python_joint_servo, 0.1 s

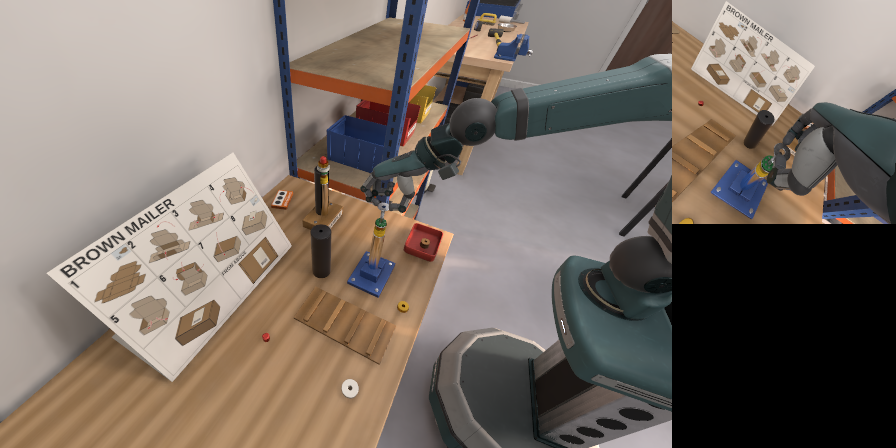R joints -8 7 103 32 18, 599 102 1016, 2 19 -98, 99 -10 0, 11, tips 17 28 107, 18 64 108, 7 45 64. Torso joints 486. Base. Camera 526 598 1440, 24 -68 -70, -93 -36 3
arm.servo_j([-0.142, 0.121, 1.795, 0.555, 0.310])
arm.gripper.move(0.011)
arm.move_thumb(0.017, 0.028, 0.107)
arm.move_index(0.018, 0.064, 0.108)
arm.move_middle(0.007, 0.045, 0.064)
torso.move(0.486)
base.move(0.000, 0.000, 0.000)

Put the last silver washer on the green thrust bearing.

arm.servo_j([-0.142, 0.130, 1.821, 0.519, 0.316])
arm.gripper.move(0.007)
arm.move_thumb(0.016, 0.030, 0.105)
arm.move_index(0.018, 0.060, 0.106)
